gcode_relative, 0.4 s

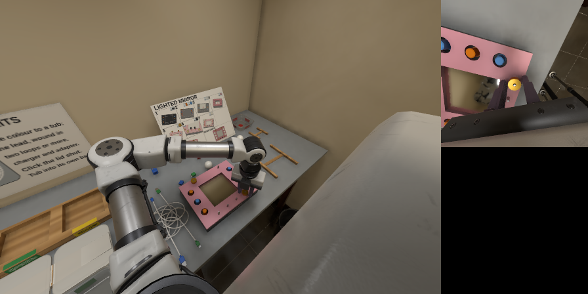R 445 -341 49, 0 -1 -100, -88 -48 0, 32. Base. Head -38 40. Camera 237 -52 574, 60 -47 -65, -62 -79 0

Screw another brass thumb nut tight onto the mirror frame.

G91 G1 X0.0 Y0.0 Z0.0 A-0.2 B0.4 C50.2 S32.3
